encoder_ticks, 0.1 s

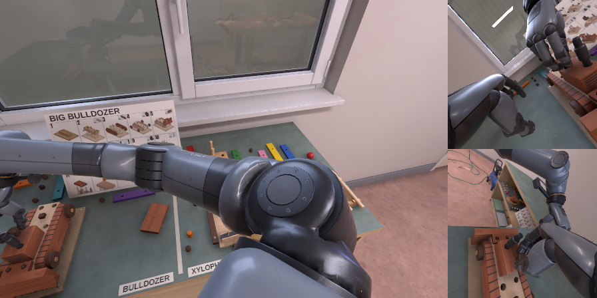R joints 64 21 -41 57 84 -76 -56, 669 -3 142, 2 0 -100, -1 100 0, 13, tips 17 31 124, 25 60 124, 6 61 124, -14 43 56. L joints 40 23 -17 73 57 -53 -28, 741 123 127, 24 -24 -94, -68 65 -34, 35, tips 17 -11 123, 27 -81 125, 6 -44 75, -13 -41 67. Torso joints 675. Base. Head -58 42. Camera 94 -71 637, 40 -63 -67, -85 -53 0
2782,2284,1582,2697,3004,1181,1416,13,17,31,124,25,60,124,6,61,124,-14,43,56,2500,2306,1858,2884,2698,1443,1730,35,17,-11,123,27,-81,125,6,-44,75,-13,-41,67,675,0,0,2048,1389,2525

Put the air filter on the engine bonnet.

2782,2282,1581,2693,3004,1182,1414,0,17,42,120,25,56,123,6,54,121,-13,43,56,2501,2306,1858,2882,2699,1443,1729,35,17,-10,123,26,-80,125,6,-43,75,-13,-41,67,675,0,0,2048,1389,2525
